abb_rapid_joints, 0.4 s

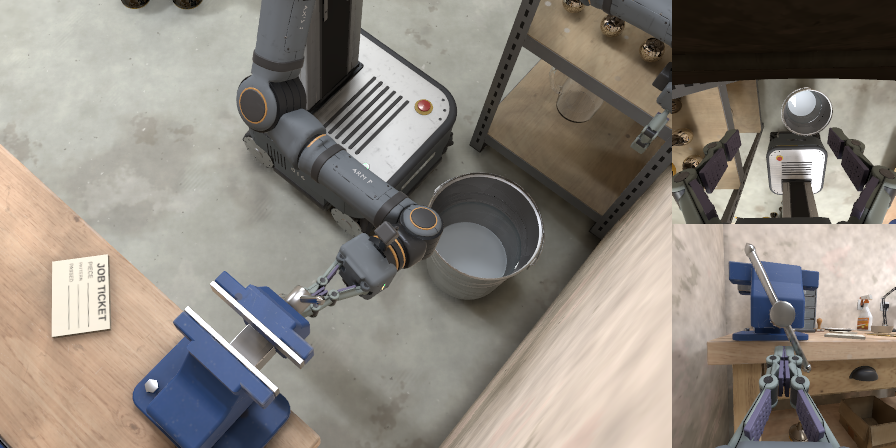R joints 6 33 87 -73 -98 84, 415 -622 872, -17 -95 26, -98 18 0, 0. L joints 49 -16 54 -11 -104 10, 624 75 713, -1 0 -100, 0 -100 0, 106. Torso joints 538. Camera 629 -817 1795, -26 32 -91, 75 66 2
T_ROB_R: MoveAbsJ [6.3,33.4,87.4,-72.7,-97.5,83.8], vmax, fine, tool0;
T_ROB_R: g_MoveTo 0.0;
T_ROB_L: MoveAbsJ [49.2,-16.0,53.7,-10.7,-103.7,9.6], vmax, fine, tool0;
T_ROB_L: g_MoveTo 106.0;
Set_torso [538.5];

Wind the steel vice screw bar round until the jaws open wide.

T_ROB_R: MoveAbsJ [-3.8,54.5,108.2,-54.7,-112.6,76.1], vmax, fine, tool0;
T_ROB_L: MoveAbsJ [49.0,-15.8,54.0,-10.5,-103.8,9.5], vmax, fine, tool0;
